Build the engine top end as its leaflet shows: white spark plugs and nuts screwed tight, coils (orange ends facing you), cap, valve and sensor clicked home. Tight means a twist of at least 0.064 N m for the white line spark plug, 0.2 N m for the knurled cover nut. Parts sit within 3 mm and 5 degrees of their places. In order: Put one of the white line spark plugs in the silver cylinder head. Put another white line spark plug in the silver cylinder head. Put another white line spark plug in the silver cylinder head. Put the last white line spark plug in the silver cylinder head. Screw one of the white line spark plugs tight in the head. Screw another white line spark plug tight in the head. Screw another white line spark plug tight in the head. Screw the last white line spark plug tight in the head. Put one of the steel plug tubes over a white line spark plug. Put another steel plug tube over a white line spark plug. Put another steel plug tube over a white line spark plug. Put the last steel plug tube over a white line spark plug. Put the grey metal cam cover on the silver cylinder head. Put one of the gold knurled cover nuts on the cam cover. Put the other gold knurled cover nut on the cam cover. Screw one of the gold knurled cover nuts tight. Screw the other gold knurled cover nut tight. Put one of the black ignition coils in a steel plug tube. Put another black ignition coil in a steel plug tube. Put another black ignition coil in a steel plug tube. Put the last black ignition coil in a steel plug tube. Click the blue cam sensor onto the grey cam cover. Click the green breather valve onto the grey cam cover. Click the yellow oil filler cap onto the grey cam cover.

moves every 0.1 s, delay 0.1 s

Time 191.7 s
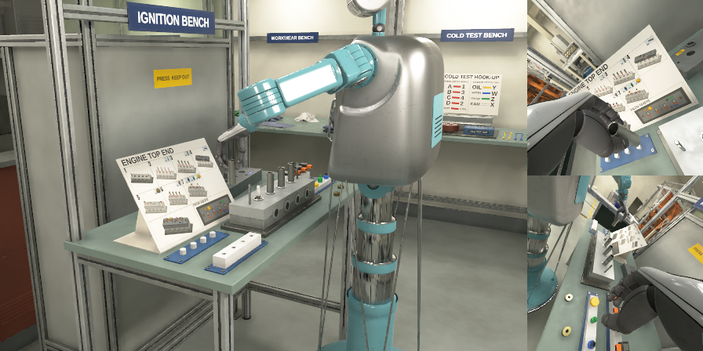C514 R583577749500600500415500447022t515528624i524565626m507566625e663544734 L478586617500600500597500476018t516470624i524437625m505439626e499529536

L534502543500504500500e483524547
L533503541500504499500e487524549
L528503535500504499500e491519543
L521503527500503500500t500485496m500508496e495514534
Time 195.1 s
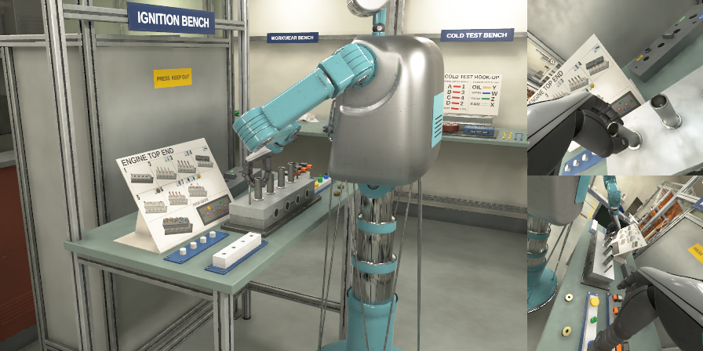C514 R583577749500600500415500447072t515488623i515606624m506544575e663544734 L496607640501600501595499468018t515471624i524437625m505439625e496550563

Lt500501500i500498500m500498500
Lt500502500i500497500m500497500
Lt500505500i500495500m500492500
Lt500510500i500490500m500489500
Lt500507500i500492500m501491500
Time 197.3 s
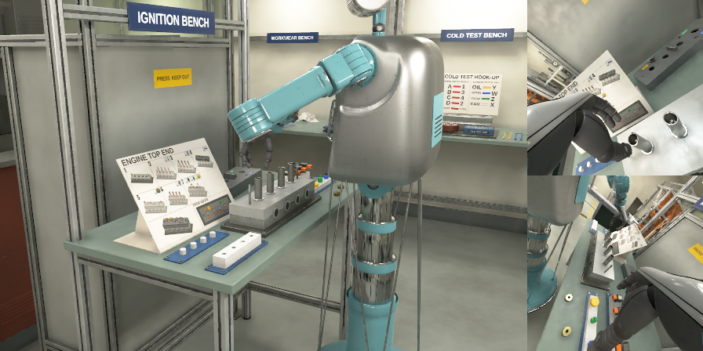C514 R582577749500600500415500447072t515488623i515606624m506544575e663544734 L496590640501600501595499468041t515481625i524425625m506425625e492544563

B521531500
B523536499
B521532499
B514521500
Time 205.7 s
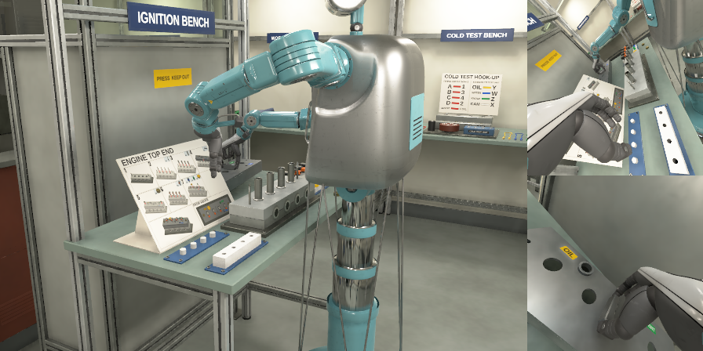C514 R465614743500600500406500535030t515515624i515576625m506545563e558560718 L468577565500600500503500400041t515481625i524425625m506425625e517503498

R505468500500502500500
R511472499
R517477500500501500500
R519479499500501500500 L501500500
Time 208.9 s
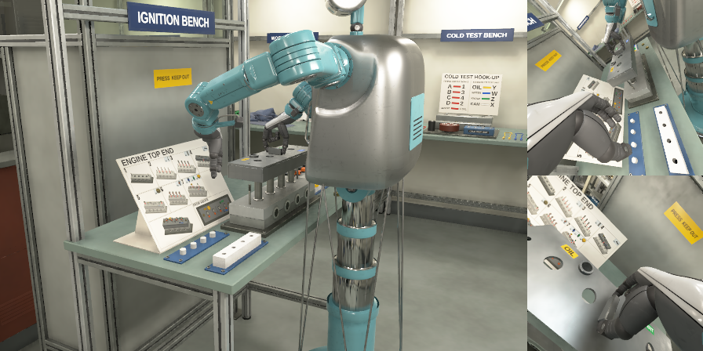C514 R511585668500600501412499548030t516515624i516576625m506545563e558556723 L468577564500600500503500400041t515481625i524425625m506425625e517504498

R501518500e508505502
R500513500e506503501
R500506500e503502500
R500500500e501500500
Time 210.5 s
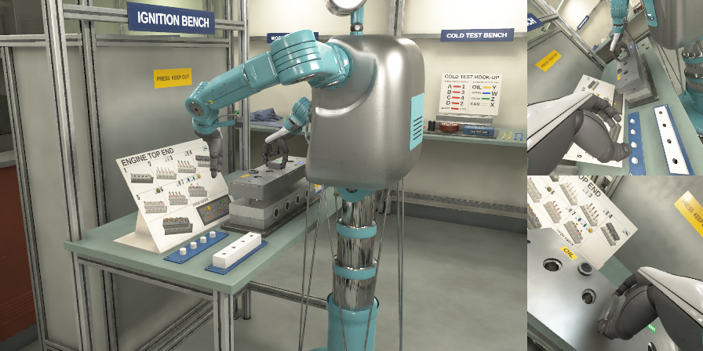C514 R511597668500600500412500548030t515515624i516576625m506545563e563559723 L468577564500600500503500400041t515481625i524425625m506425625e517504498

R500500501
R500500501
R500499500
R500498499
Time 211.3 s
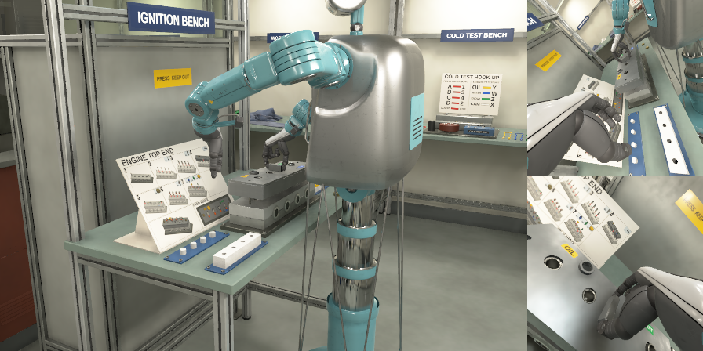C514 R511599669500600500412500548030t516515624i516576625m506545563e563560723 L468577565500600500503500400041t515481625i524425625m506425625e517504498

R499499500
R500500499
R500500499
R500500499
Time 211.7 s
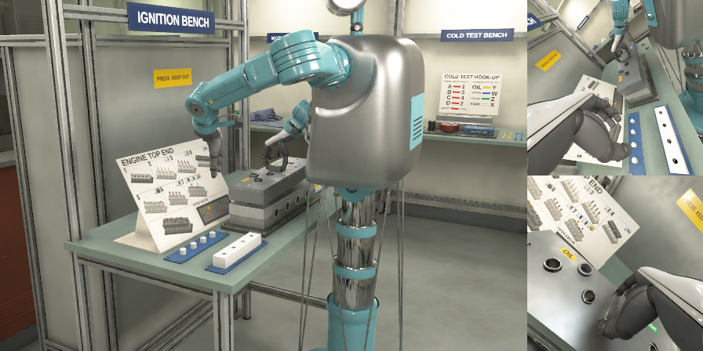C514 R511599669500600500412500548030t515515624i516576625m506545563e564560723 L468577565500600500503500400041t515481625i524425625m506425625e517504498

R501500500
R501500500
R500500501
hold
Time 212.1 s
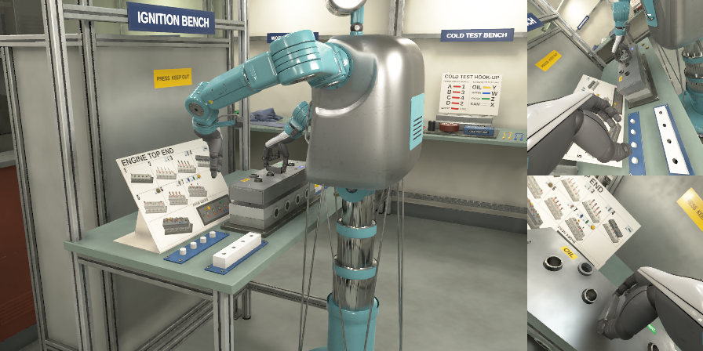C514 R511601668500600500412500548030t515515624i516576625m506545563e564560723 L468577565500600500503500400041t515481625i524425625m506425625e517504498

hold
hold
R500501500
R500504500
R500506500
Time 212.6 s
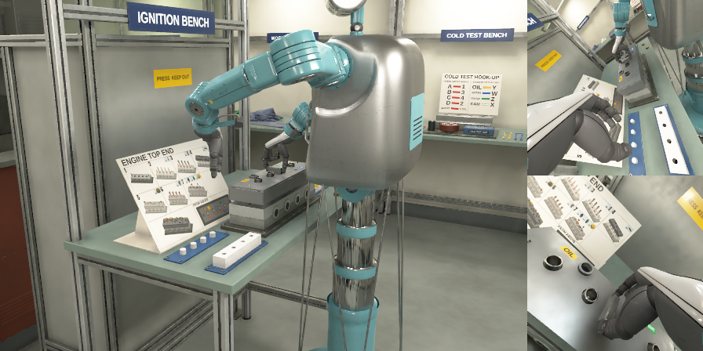C514 R511601669500600500412500548030t515515624i516576625m506545563e565560723 L468577565500600500503500400041t515481625i524425625m506425625e517504498

R500505499
R500502500
hold
hold
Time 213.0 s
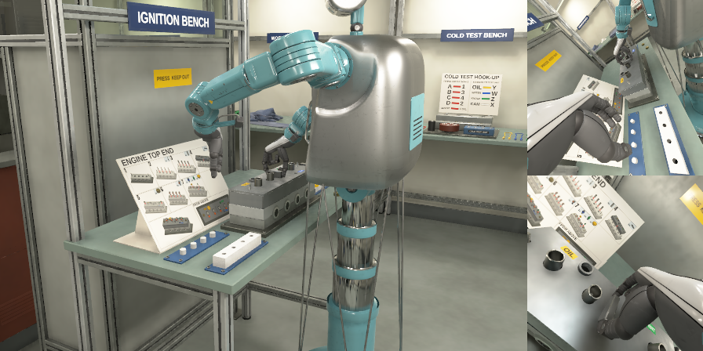C514 R511604669500600500412500548030t515515624i516576625m506545563e565561722 L468577565500600500503500400041t515481625i524425625m506425625e517504498

R500501500t500513498i501487498
Rt500501500i500500501
Rt500499500i500501500
Rt500499500i500501500
Rt500498500i500502500
Rt500498500i500502500
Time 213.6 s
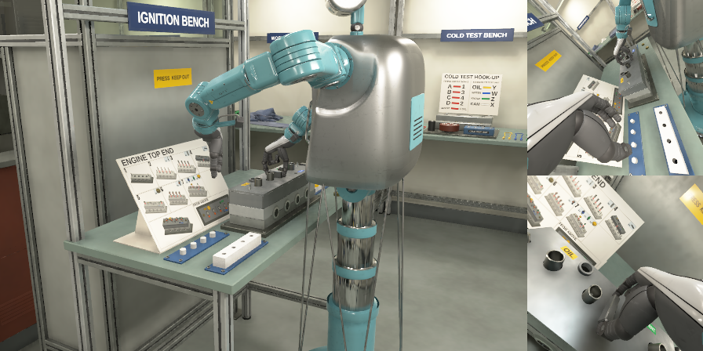C514 R511604669500600500412500548034t515513625i515578626m506545563e566561722 L468577564500600500503500400041t515481625i524425625m506425625e517504498

Rt500493500i500507500m500499504
Rt500495500m500498507
Rt500497500m500498508
Rm500500506
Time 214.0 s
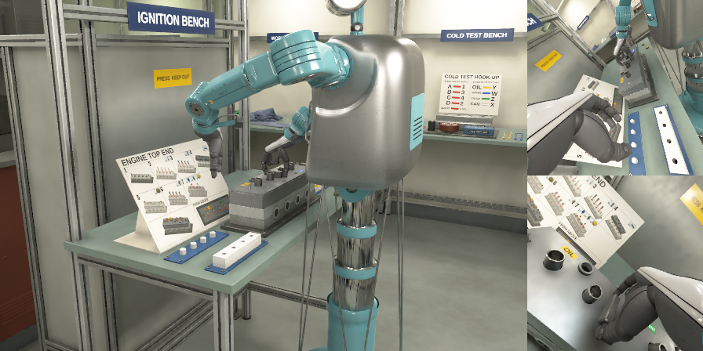C514 R511605669500600500412500548042t515507625i515584626m506543568e566561722 L468577564500600500503500400041t515481625i524425625m506425625e517504498

R500493500t500501500m500501504
R500481500m500501503e492493503
R500472500e489490503
R500471499e489491501
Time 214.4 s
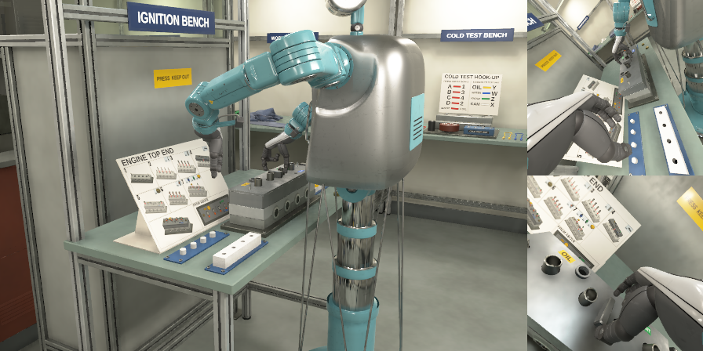C514 R511599669500600500412500548041t515508625i515585626m506544574e564560723 L468577564500600500503500400041t515481625i524425625m506425625e517504498

R500478499
R500489500
hold
hold
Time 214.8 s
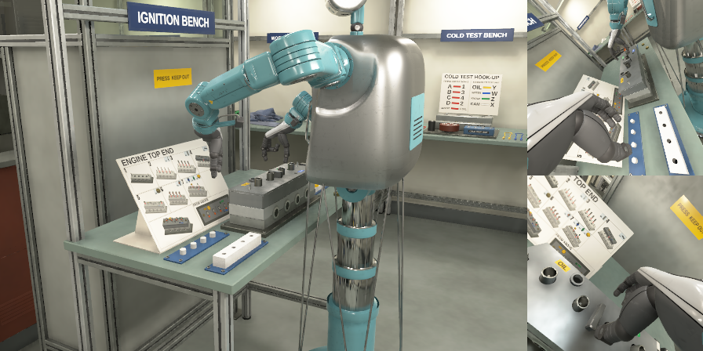C514 R511592668500600500412500548041t515508625i515585626m506544574e561557723 L468577564500600500503500400041t515481625i524425625m506425625e517503498

hold
Rt500499500i500501500m500500501
Rt500495500i502506500m500501511
Rt500488500i505514500m499513533
Rt500483499i506515500m499543547
Rt500484498i506514498m501557538
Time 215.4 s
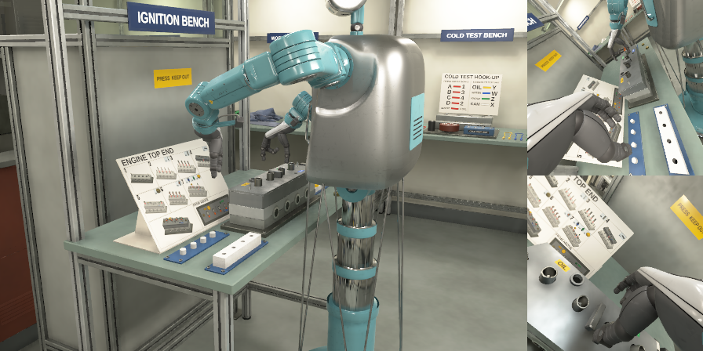C514 R511592669500600500412500548057t515500625i518595626m505548597e561557723 L468577564500600500503500400041t515481625i524425625m506425625e517503498

Ri504507498m502549517
Rt500496499m501524502
Rm500510499
hold
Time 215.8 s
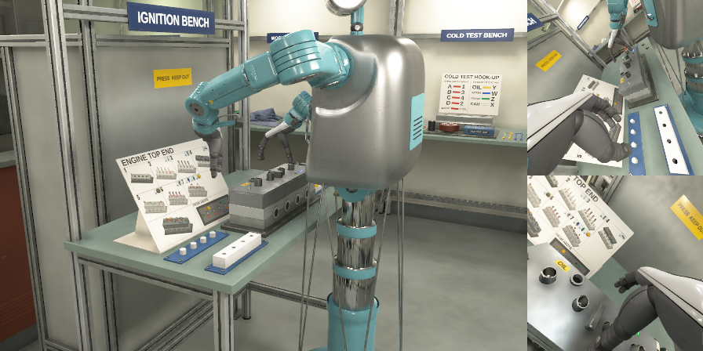C514 R511592669500600500412500548096t515488623i523605624m506603625e561557723 L468577564500600500503500400041t515481625i524425625m506425625e517503498

hold
hold
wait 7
R488502511t500510501i500490501m500494500
R475505523t500515501i500485501m500489500
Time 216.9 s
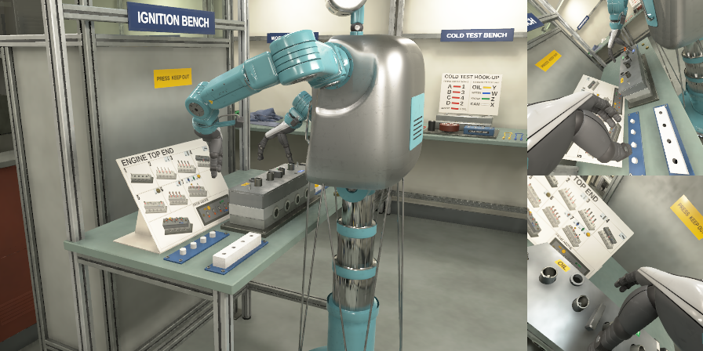C514 R511592669500600500412500547096t515488623i523605624m506606625e561557723 L468577564500600500503500400041t515481625i524425625m506425625e517503498

R466507531t500515501i500485501m500487500
R463507535t500513500i500487500m500488500e503486515
R465508540t500513500i500487500m500488500e505485516
R472508544t500513500i500488500m500488500
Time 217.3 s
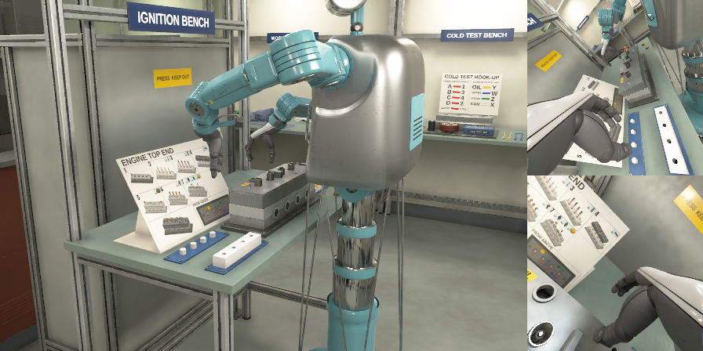C514 R496595683500600500412500548067t515506624i523586625m506591625e562553728 L468577564500600500503500400041t515481625i524425625m506425625e517504498

R488509548t500505500i500495500m500488500
R504509550t500503500i500497500m500495500
R521507547t500503500m500495500
R533506542t500502500i500498500m500499500e545485524
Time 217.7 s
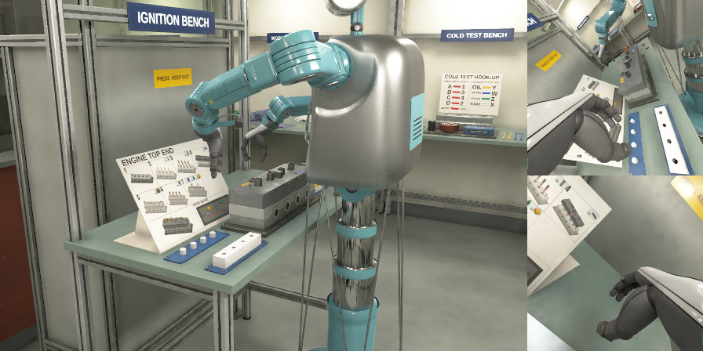C514 R493599703500600500412500548049t515515624i523578625m506579625e571548736 L468577564500600500503500400041t515481625i524425625m506425625e517504498

R539506537t501510499i500494499m500495499
R542506534t500501500i500499500m500499500
R545507529t500509499i500496500m500495499
R547509525t499497501i500503501m500501501
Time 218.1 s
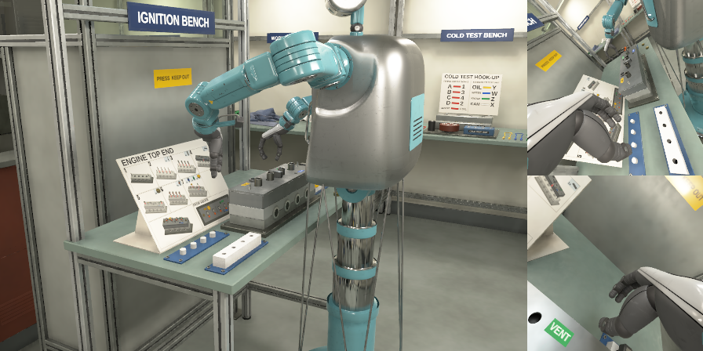C514 R510601719500600500412500548040t516520624i523574625m506576625e591542745 L468577564500600501503501400041t515481625i524425625m506425625e517504498

R549511520t500497500
R551513514
R551515507
R551517502t500499500
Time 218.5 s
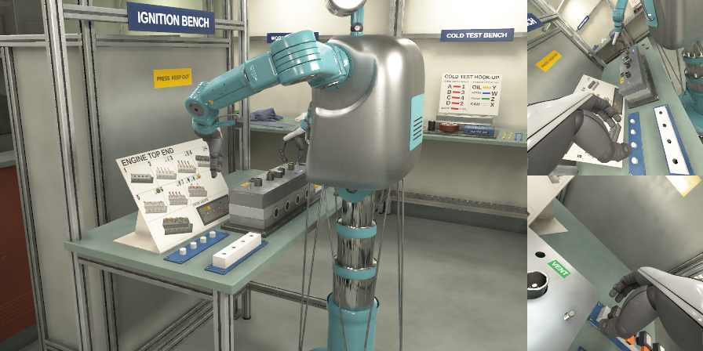C514 R532606726500600500412499548043t515518624i523576626m506576626e612533747 L468577564500600501503501400041t515481625i524425625m506425625e517504498

R552517499
R552517497
R551518496
R551518496
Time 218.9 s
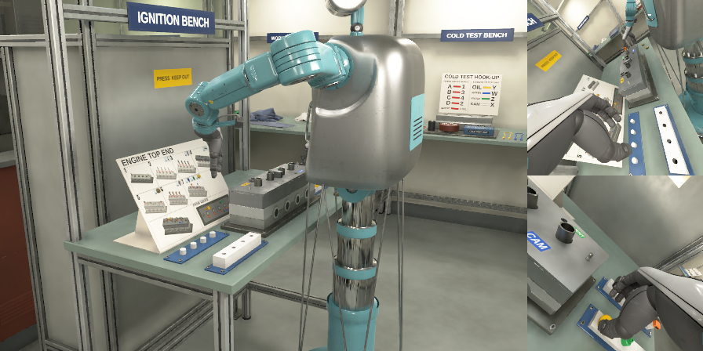C514 R554614725500600500412499548044t515517624i523576626m506576626e625524745 L468577564500600500503501400041t515481625i524425625m506425625e517504498

R549520497
R543522497
R528524497
R513523499
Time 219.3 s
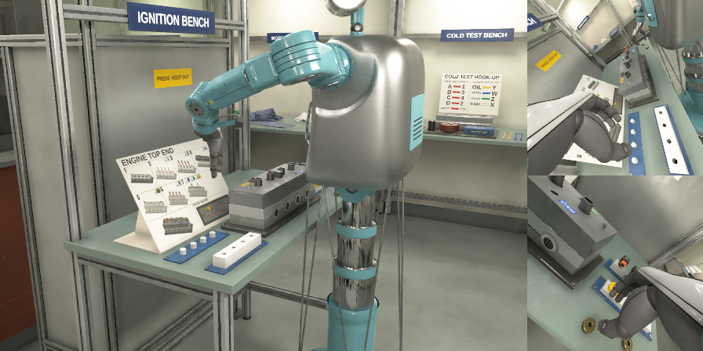C514 R573622724500600500412500548044t515517624i523576626m506576626e631519743 L468577564500600500503500400041t515481625i524425625m506425625e517504498

R504514500
R501505500
hold
hold
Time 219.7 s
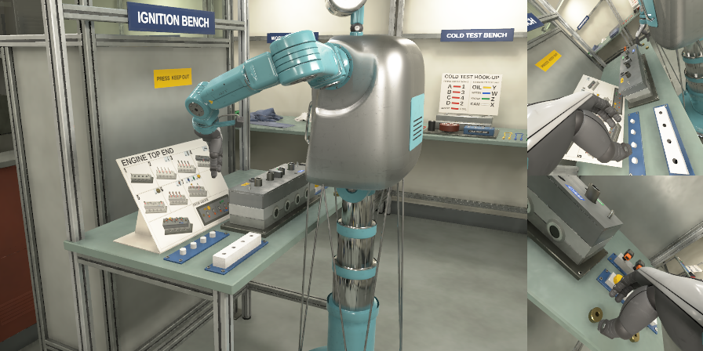C514 R575628723500600500412500548044t515517624i523576626m506576626e630523743 L468577564500600500503500400041t515481625i524425625m506425625e517504498

R500509498
R500517497
R500519497
R500517499
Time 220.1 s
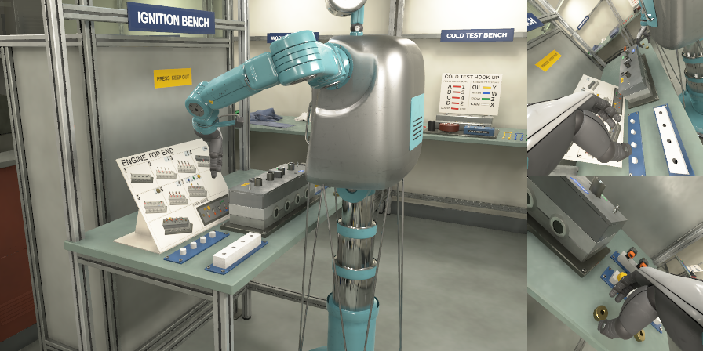C514 R575632723500600500412500548044t515517624i523576626m506576626e629526743 L468577564500600500503500400041t515481625i524425625m506425625e517504498

R500516499e493513499
R500514499
R499508500
hold
